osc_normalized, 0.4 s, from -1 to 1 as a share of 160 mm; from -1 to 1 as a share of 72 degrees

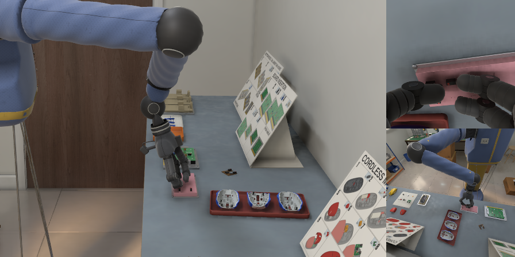R 624 -188 808, 34 -10 -94, 32 95 1, 13, tips 0 -19 158, 15 17 160, -15 16 160. Base. Camera 327 -2058 1554, 17 94 -29, 99 -17 2

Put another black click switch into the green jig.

[0.000, 0.000, -0.015, 0.000, 0.000, 0.000, 0.83, 0.000, 0.000, 0.000, 0.000, 0.000, 0.000, 0.000, 0.000, 0.000, 0.000, 0.000, 0.000]
